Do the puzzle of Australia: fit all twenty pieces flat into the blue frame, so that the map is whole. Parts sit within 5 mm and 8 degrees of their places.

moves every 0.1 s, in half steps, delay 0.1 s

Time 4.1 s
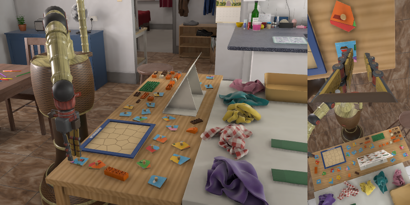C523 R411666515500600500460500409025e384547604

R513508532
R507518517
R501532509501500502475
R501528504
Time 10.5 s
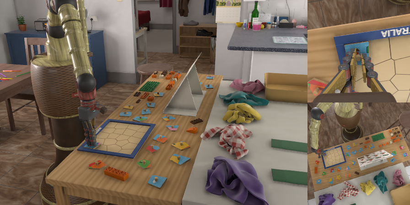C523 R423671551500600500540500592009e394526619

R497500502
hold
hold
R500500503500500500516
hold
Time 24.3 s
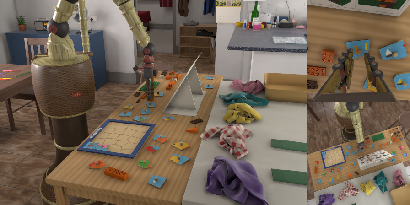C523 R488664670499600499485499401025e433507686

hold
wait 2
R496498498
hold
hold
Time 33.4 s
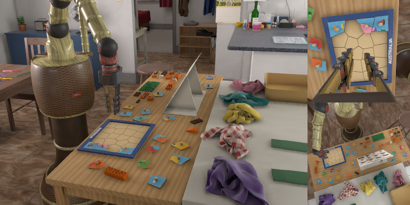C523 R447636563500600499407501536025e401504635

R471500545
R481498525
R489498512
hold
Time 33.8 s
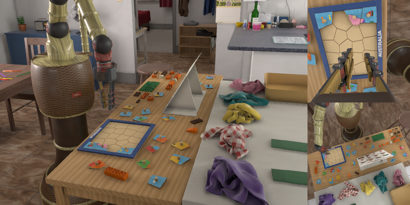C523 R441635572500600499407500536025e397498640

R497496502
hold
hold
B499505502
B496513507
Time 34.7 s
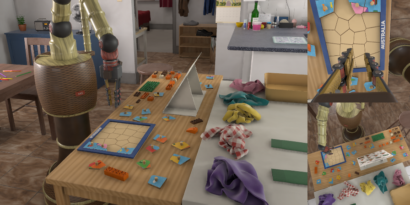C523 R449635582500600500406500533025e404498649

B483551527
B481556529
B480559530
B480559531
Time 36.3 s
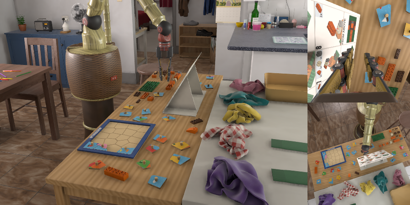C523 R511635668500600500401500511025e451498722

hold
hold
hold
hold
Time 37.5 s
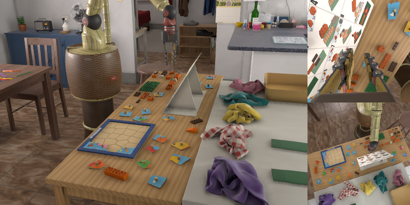C523 R520613686500600499401500484025e448485737

R524430632501460502500
R524454632501458502500
R530484633503458500500
R536504631503460500500
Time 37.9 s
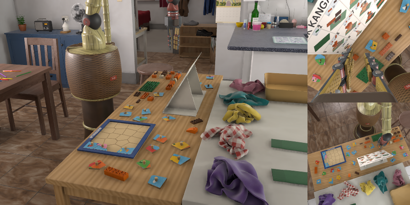C523 R526599713500600499410499457025e444477752

R549528625503460500500
R562542616503460500500
R583558598503458500500
R603566577502458499500
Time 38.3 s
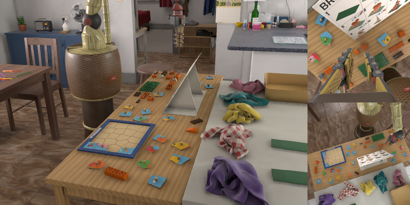C523 R536603739499600499426499433025e450479761

R619578548502460499500
R627584523503460498500
R624588499502460496500
R617588486502462496500
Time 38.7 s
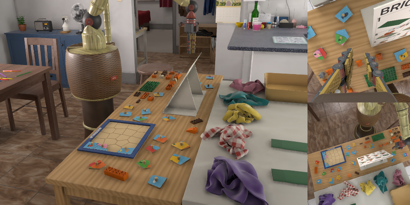C523 R560618750498600500448499415025e471495764

R602590477500464497500
R586594476499464496500
R562594481499472496500
R540590487499480496500
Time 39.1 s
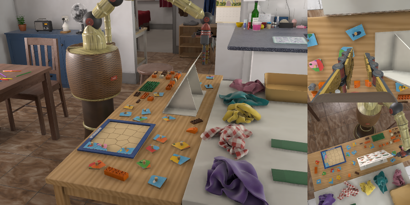C523 R582637747498600500472500404025e489520762

R519582492
R504576495499496496500
R498566497
R494556499
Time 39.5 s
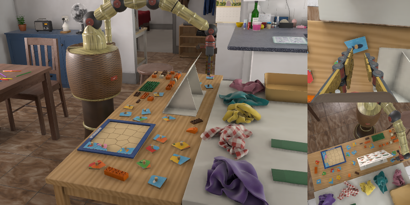C523 R588654745499600500481500402025e495536760

R497538500
R497524500
R497508500
hold
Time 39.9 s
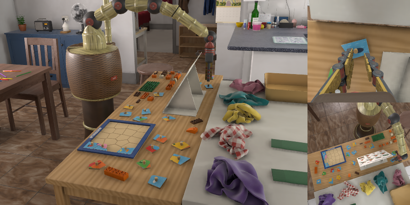C523 R588663745500600500481500402025e496542760

hold
R497496500
hold
R498502501
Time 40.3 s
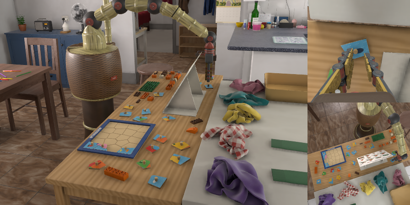C523 R588664745500600500481500402025e496543760

R499506506
R500512510
R501514509
R499524506
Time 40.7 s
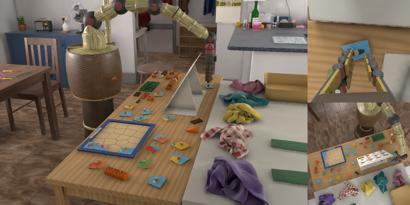C523 R589666746500600500481500402025e497544760

R498534501500500500475
R496532501
R496518501
hold
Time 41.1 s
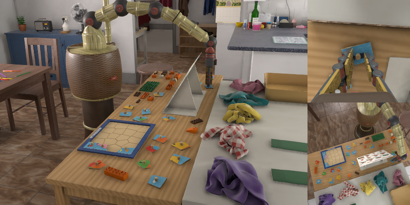C523 R589673746499600500481500402025e498550761

hold
hold
hold
hold
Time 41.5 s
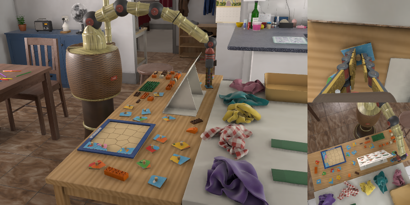C523 R589673746500600500481500402011e498551761

hold
hold
R497488500
R496478501
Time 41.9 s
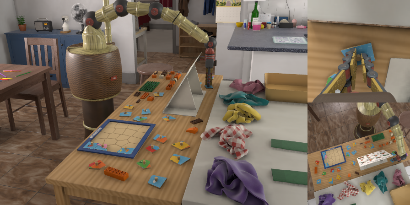C523 R589673746500600500481500402010e498551761

R497458500
R496442501
R497422500
R497412500
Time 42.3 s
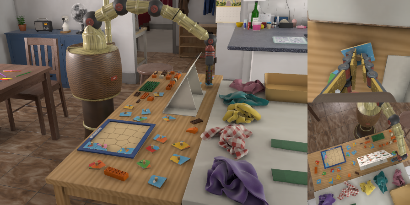C523 R589667746500600500481500402009e497545761

R497402500
R497396500501500502500
R497388500
R497386500
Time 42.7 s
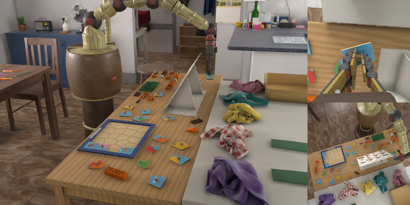C523 R589648746500600500481500402009e494533761

R491384501500504500500
R483386500500508500500
R462388502500522500500
R437396500501534502500
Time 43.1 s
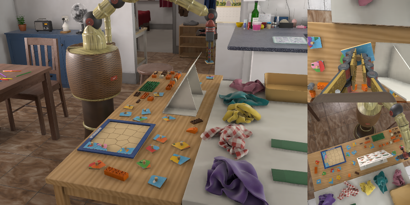C523 R588626746501600500478500402009e489519762

R407406500501548502500
R383416494501556502500
R367432488501562502500
R359446480501562504500
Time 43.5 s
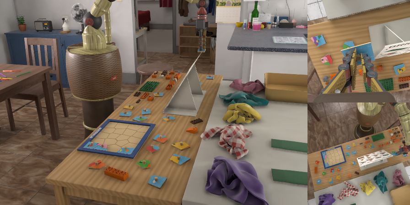C523 R571607746501600500450501414009e474497763

R358468468501562504500
R361482456501562504500
R365494443501562502500
R370496433501562502500
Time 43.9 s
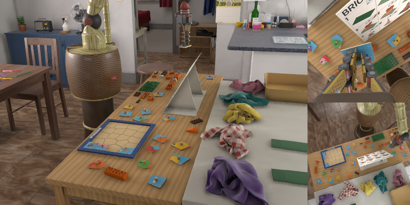C523 R543600740501600500418501443009e453480762

R374498422500562503500
R380498413500562503500
R390498403500562503500
R396500397500562503500
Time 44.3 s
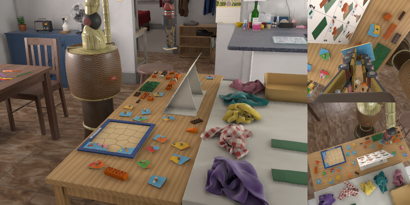C523 R518600725501600501402501482009e436472758

R405504389500562503500
R410508382498562501500
R415522379497562502500
R418536377497562502500
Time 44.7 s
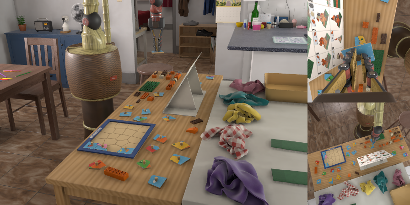C523 R499601704501600501403501526009e428471751

R423554373498562504500
R426564371498562501500
R429576371498562501500
R429582371496562501500
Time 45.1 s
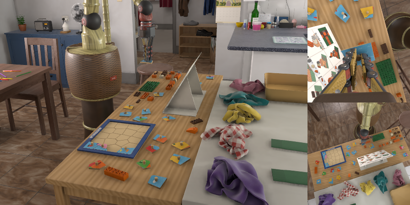C523 R484610679500600502423499564009e428476737

R429590371496562501500
R427594373496562501500
R427596373497562500500
R426596374496562501500
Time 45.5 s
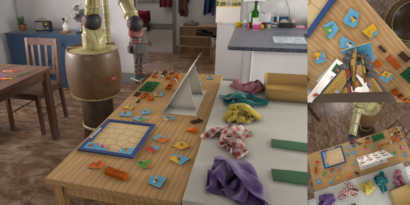C523 R471628653500600502457499590009e429488717

R423596376496562501500
R420592380497562502500
R418584384497562502500
R417576392496560501500
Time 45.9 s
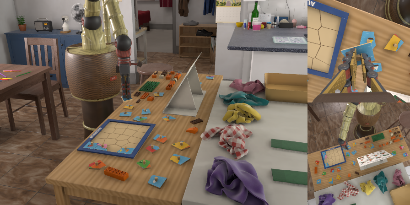C523 R456648627500600502500498600009e426506697

R423564412496558501500
R436552433496552501500
R455538456496538501500
R472524474496524501500
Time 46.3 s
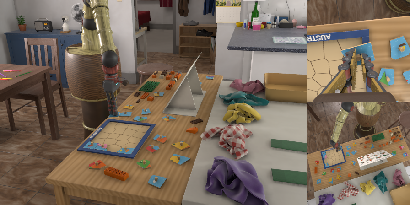C523 R441661608500600502539498592009e419522683

R486510488498514501500
hold
R498498501
hold
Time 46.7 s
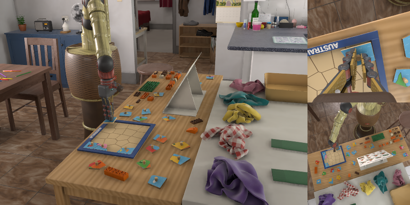C523 R437665604500600501549499587009e417526681

hold
hold
R501496504
R503496505
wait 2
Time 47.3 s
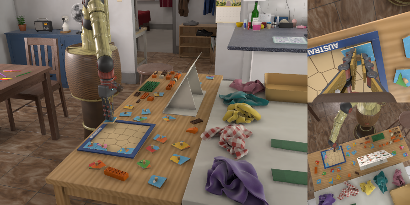C523 R437665604500600501549499587009e417526681

hold
R501508504497502500500
R503522505
R503528508500502500500
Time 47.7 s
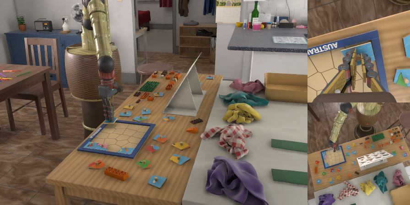C523 R438667605500600500550500587009e417527681

R502520503
R498512504
R497504507
R496500508
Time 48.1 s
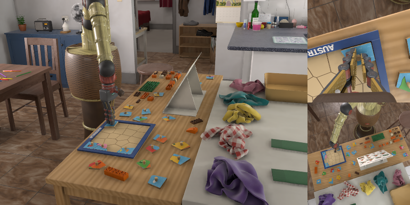C523 R438671605500600500551500586009e418530680

R499498506
R500498503
hold
hold
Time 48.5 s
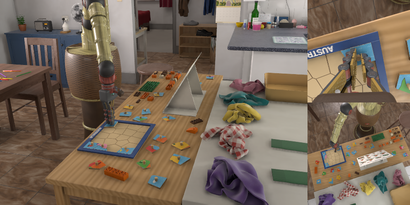C523 R438672605500600500551500586009e418530680

R500498503500500500516
hold
hold
hold
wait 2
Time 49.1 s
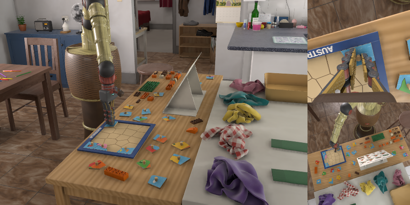C523 R438672606500600501551500586016e418531679

R500494503
hold
hold
hold
R500474503
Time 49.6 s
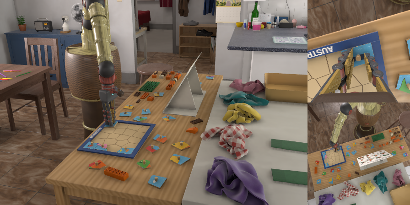C523 R438672606500600500551500586025e418531679

R501450504
R507424510497494500500
R517422525500486500500
R533438543500472500500
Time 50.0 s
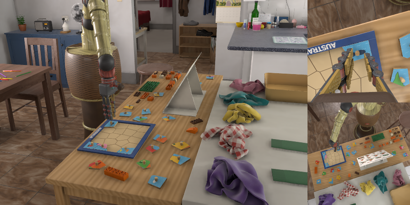C523 R439662607500600499548500588025e417524682

R547466563501460502500
R563488586501452502500
R574494602503448500500
R579494616502446499500
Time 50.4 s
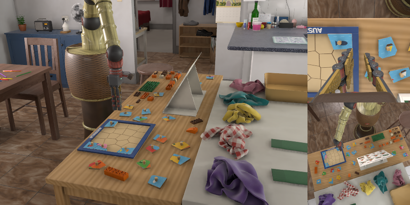C523 R449656620500600499522501598025e422514690

R578496621502444499500
R576496622500444500500
R575496624502444499500
R573496625502446499500
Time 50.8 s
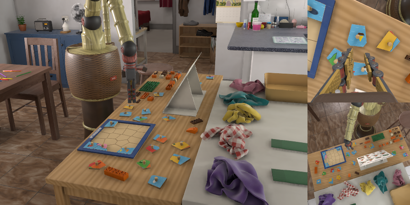C523 R465656644499600499482501598025e432506702

R571498626502446499500
R571498626502446499500
R571496626503444500500
R571496626503444500500
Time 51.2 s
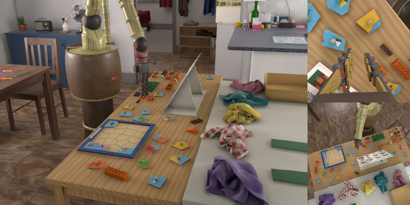C523 R480656670500600499446501584025e441501715

R570498624502444499500
R569498625502446499500
R570498624502446499500
R573496625503446498500
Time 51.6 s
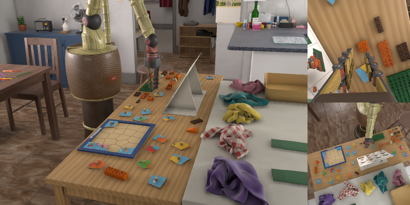C523 R494656695499600499418500557025e450498729

R575496621503444498500
R575496621504444499500
R577498620503446500500
R582498616502446499500
